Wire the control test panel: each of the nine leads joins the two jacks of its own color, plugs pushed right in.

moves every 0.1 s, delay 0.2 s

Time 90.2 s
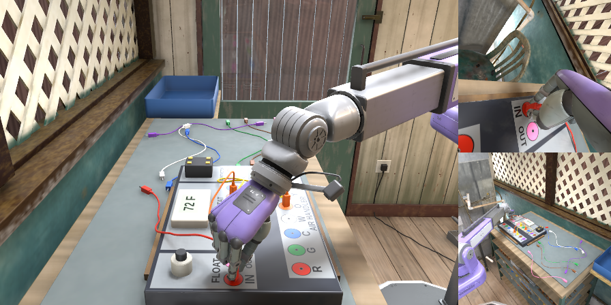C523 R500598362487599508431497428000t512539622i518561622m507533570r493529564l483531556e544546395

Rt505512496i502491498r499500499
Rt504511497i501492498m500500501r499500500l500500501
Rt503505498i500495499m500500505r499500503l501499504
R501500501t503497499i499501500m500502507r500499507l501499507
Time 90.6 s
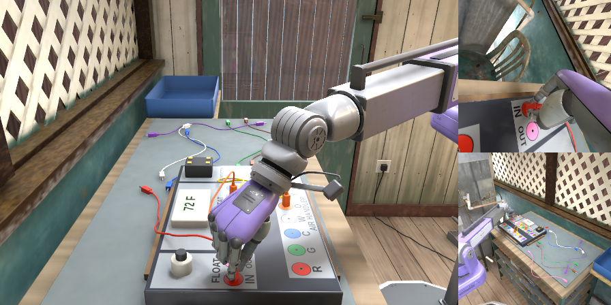C523 R500598362487599508431497428000t512539622i516561622m507533570r492529564l483531556e544546395

Rt503491499i499504500m499503514r500501508l500501509
Rt503491499i499505500m499503512l500501507
Rt502492500m499503513r499501504
Rt501497500m500503509r499501503
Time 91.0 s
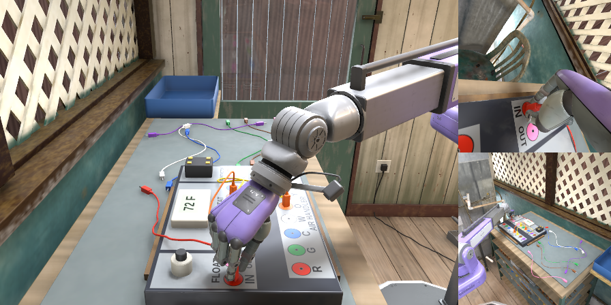C523 R500598361487599508431497428000t514534622i516564622m507535580r492529571l482531564e544547395

Rt500499500m500503507r499501503l500501502
R500498501r500501503l500501502
R501493500i500499500r500501503l500501502
R501485500l500501502
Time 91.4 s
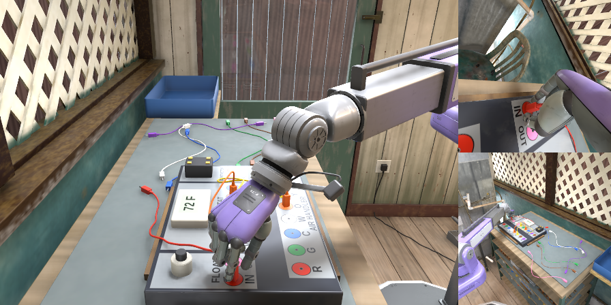C523 R500598362487599508431496428008t515529622i515567623m506537589r491531576l482531567e544547395

R502475500m500501501l500500503
R502467502501499500500m500499497
R500463505m500498496l500500502
R495465512502500500500t500499500i500502500
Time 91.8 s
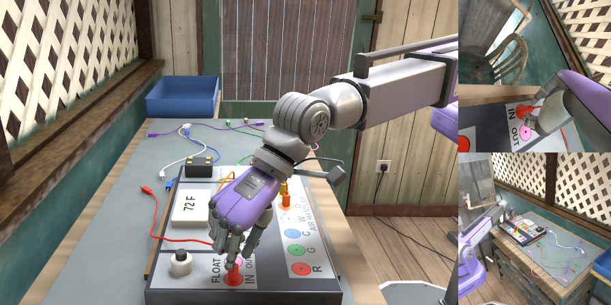C523 R501590361487599508431497428009t515529622i515566623m506538591r491531578l482532569e544542395

R488473522503500501500
R481483531504499502500
R477493538504498503500
R474498543505498503500
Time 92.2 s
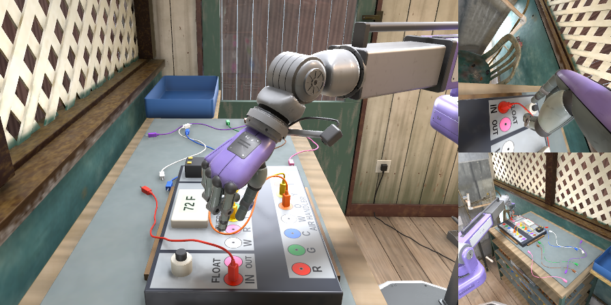C523 R497578368486598511431498427009t515528622i515567623m506536587r491532579l482532570e542529398

R473502545505499504500
R472504545504499504500
R473505544504499504500
R473506544504499505500
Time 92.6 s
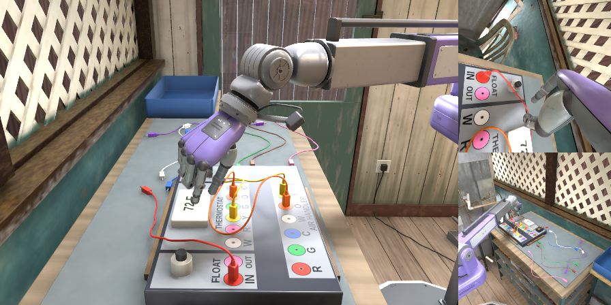C523 R485578386481597517433500425009t515528622i515568623m506536587r491532579l482532570e534529411

R473507544504498505500
R473509544504498504500
R474510544503499504500
R475511543503499505500
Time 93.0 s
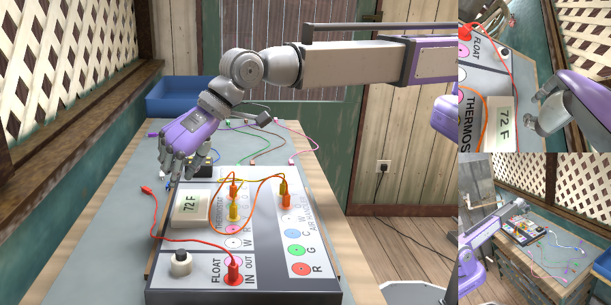C523 R472581405474594522435500424009t515528622i515568623m506536587r491532579l482532570e526532425

R476512541504499505500
R476513539504499504500
R477514539503499504500
R478515539503499504500
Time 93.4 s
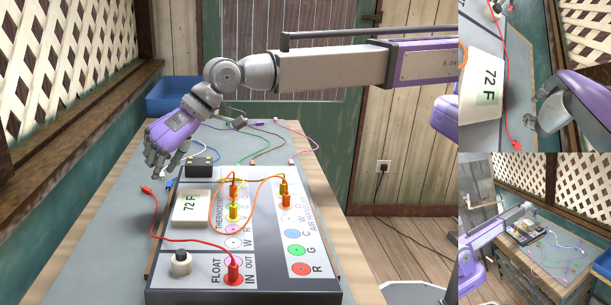C523 R461586423468591526437500423009t515528622i515568623m506536587r491532579l482532570e517537439

R480516536503499504500
R482516530503499504500
R486515524502499503500
R491512517501499502500
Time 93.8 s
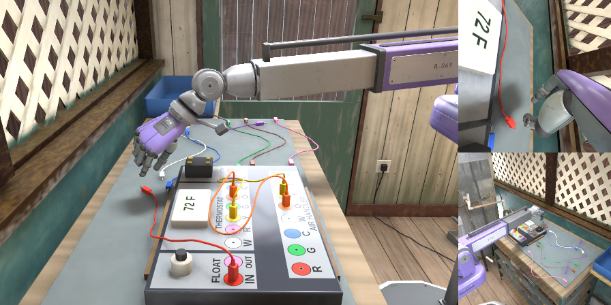C523 R450594440462588530438500421009t515528622i515568623m506536587r491532579l482532570e508546453

R496508510
R499505504
hold
R501499501
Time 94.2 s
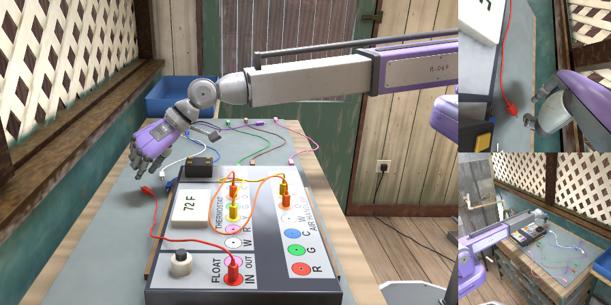C523 R447599444460587530439500421009t515528622i515568623m506536587r491532579l482532570e506551457

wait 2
R501502500502501502500
R501506500503503503500
R502511499505505506500
R502514498507507508500
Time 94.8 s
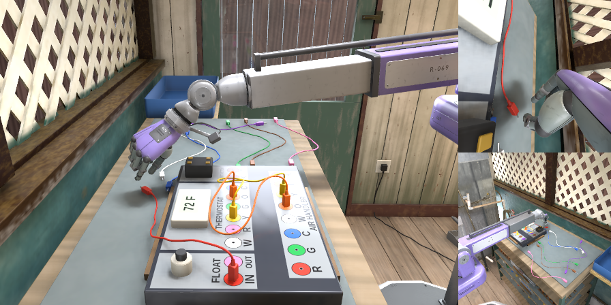C523 R447599444460586531438500421009t515528622i515568623m506536587r491532579l482532570e506551456

R502515498507506508500
R501514499505505506500
R501512500503503504500
R501509501t500501500i500497499
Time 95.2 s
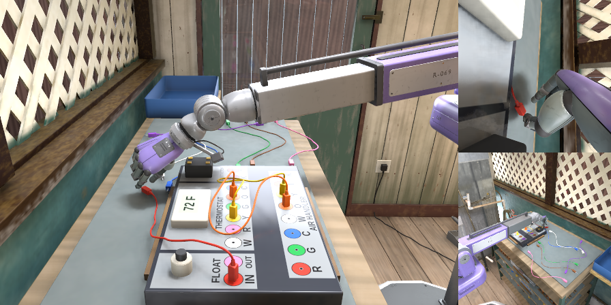C523 R447605444455579542432500427009t515528622i515568623m506536587r491532579l482532570e511559450

R502505501t500505500i501494499
R501503501i500496499
Ri500501500
Rt501504500
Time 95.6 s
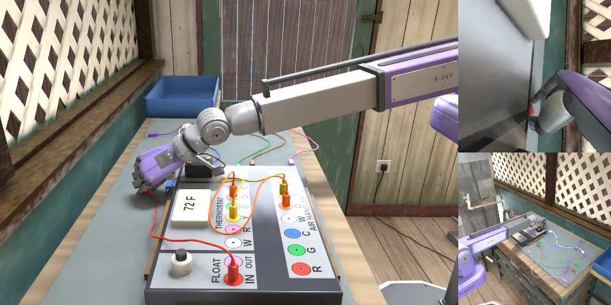C523 R447610444454576545430500428007t515529622i515565622m506536587r491532579l482532570e512564448

Rt501505500
Rt501505500
Rt501506500
Rt501506500
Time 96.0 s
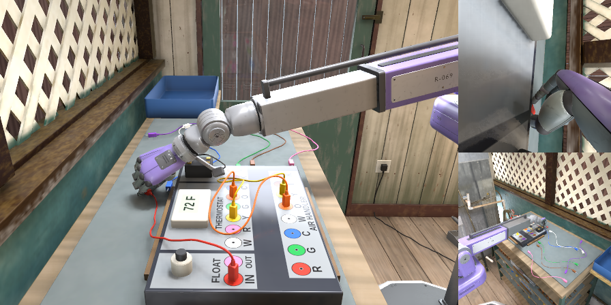C523 R447610444454576546430500428004t514532622i516565622m506536587r491532579l482532570e512565448

Rt502506499
Rt502507499i500506501
Rt502507499
hold
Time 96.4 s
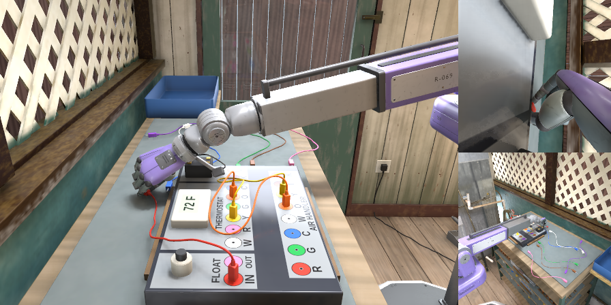C523 R447610444454576546430500428000t513535623i516565622m506536587r491532579l482532570e512565448

Rt502506499
Rt502503499i500495500
Rt502507497i500491499m500499497r500499497l501500498
Rm500498496r500499496l501499497
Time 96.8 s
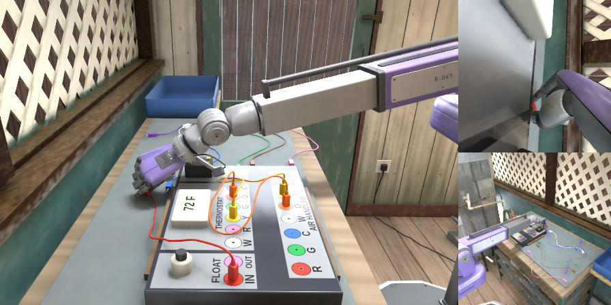C523 R447610444454576546430500428001t513538623i515571623m506537587r491532579l482532570e512565448

Rm500498496l501499496
Rt502508497i501495499m500498496r500499496l501499497
Rt502512496i501491498m500498496r500499496l501500496
Rt502508497i500496499m500498496r500499496l501500496
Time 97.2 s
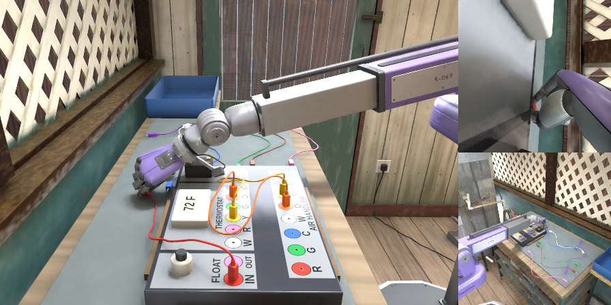C523 R447610444454576545430500428000t514539622i515564623m506536585r491531576l482531567e512565448

R501498500t502506498i500498500m500498496r500499496
R501495501m501498496r500499496
R501490501498500499500i501497500m501498496r500500496
R501484501497501497500i501495499m500499496
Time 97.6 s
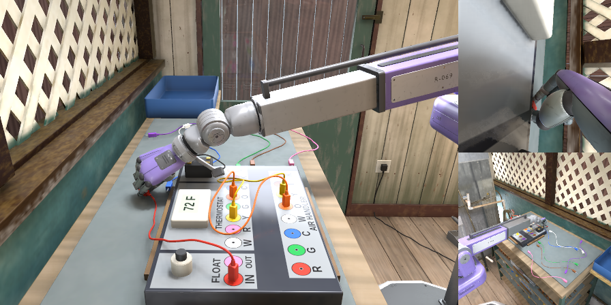C523 R447610444454576545430500428000t514540622i515565623m506535582r492530571l483531562e512564448

R501478500496501496500
R504473495495500495500t500505498m500499496
R509472489493500493500
R514474481492501493500
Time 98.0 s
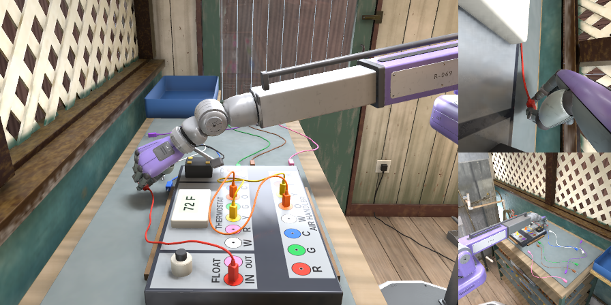C523 R447604443457579543430500429000t515540622i516565623m506534579r492530570l483531561e511558449

R518477473492501492500
R523481467491501491500
R526484464490501491500
R527487465489501490500t500507498i501494499m500499498r500500497l501500500
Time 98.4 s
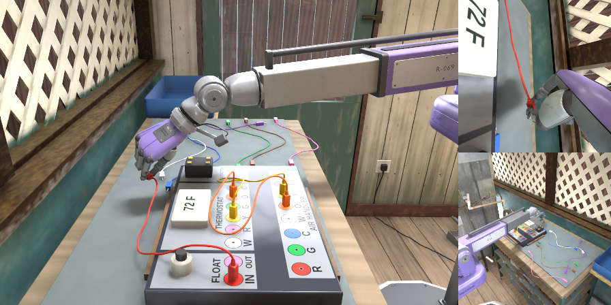C523 R454593433468589533429500430000t515540621i516565622m507534578r492530570l483531561e513544443

R527487466488501489500t500508498i501492499m500499496r500500496l501500499
R526488469487501488500t500509497i501491498l501500498
R527488470487501487500t500510497i501490498m500499496r500500496l501500497
R527488472487501488500t501511496i501489498m500499496r500500496
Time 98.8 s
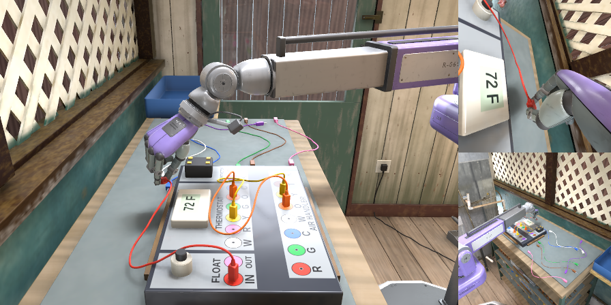C523 R464589419480596521428500431000t515541622i516565623m507534576r492529569l483531561e516539438

R528488473487501488500m500499496r500500496
R528489473487501488500
R529490474486501488500
R529493475486501488500
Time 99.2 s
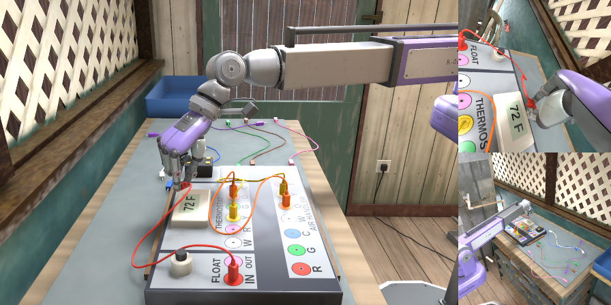C523 R476585406498600503427500432000t514541622i516564622m507533572r492529565l483531557e519534434

R530496476487501488500
R531500476487501488500
R532503477486501488500
R532505478486501488500
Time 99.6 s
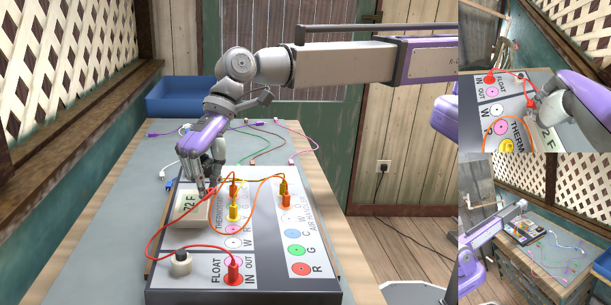C523 R489582393515597484426500433000t514541622i516563622m507533571r492529565l483531557e524534432

R533506478486501488500
R534506480486501489500
R535507481486501489500
R535507481487501489500
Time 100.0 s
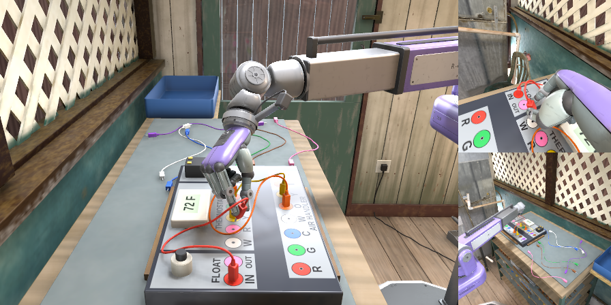C523 R504584382531588465425500434000t514541622i516563622m507533571r492529565l483531557e531540430

R533509482488500489500
R528510486489500491500
R522511490491501493500
R515511494495501495500t501510496i501492498m500500499
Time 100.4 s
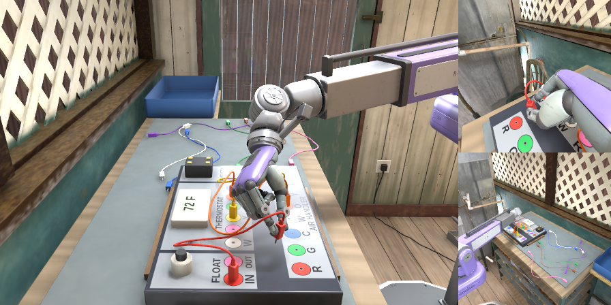C523 R519587373544574449424500435000t514541622i516563622m507533571r492529565l483531557e539549429

R508509497497500497500t501506497i501496499l500500501
R504507499t500505498i500497499m500500502r499500500l500500503
R502503500m500500504r499500501l500500504
R501501501t500504499i500495499r499500502l501500504
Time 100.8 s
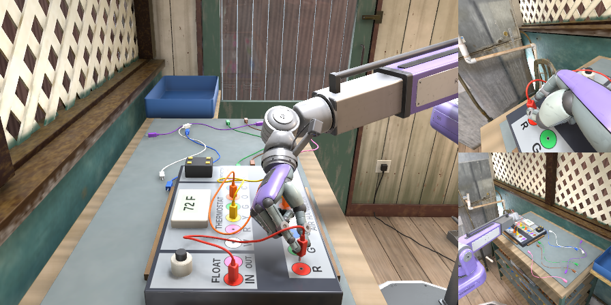C523 R526592370549565442423500436000t514541622i515564622m507533571r492529565l483531557e544557428

Rm500500504
hold
hold
R501500501502500498500
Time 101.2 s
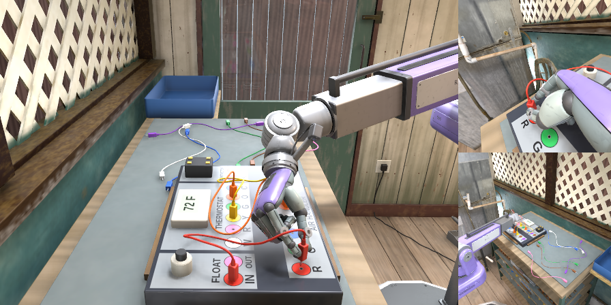C523 R526593369549565442423500436000t514540622i515565622m507533574r492529568l483531560e544558428

R501502501504500496500r500501500l501500502
R501503501
R501503501502500500500
R501502501506500505500
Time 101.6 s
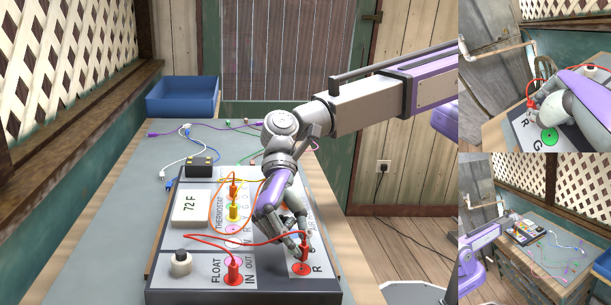C523 R526594369551565444423504436000t514540622i515565622m507533574r492529568l483531560e543558428

R502500500511500510500
R503498499514500512500
R503498498515500512500
R502498499515500513500
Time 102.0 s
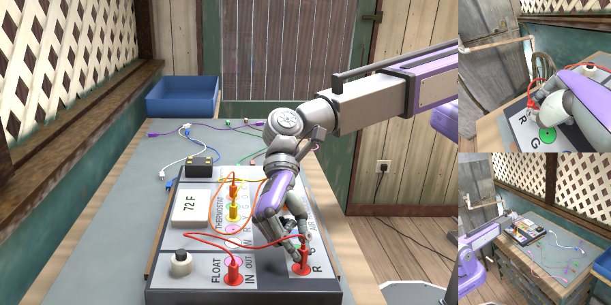C523 R526595370546573450423505436000t514540622i515565622m507533574r492530569l483530561e545555425

R503498499515500513500
R503498499515500513500
R503498498515500512500
R503499498515500512500t502506498i501496500
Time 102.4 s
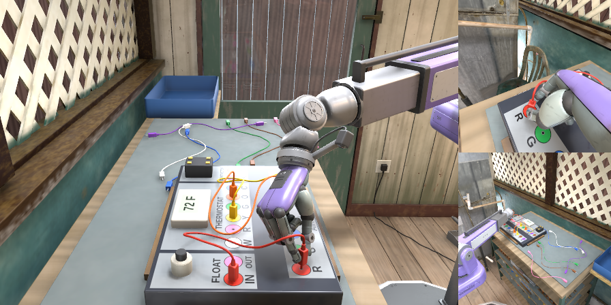C523 R527595369531589468422505437000t514540622i515564622m507533574r492530569l483530561e552548418

R503499499513500511500
R502499499508500508500t502507497
R501499500t501506498i500496499
Rt500507498i500495499
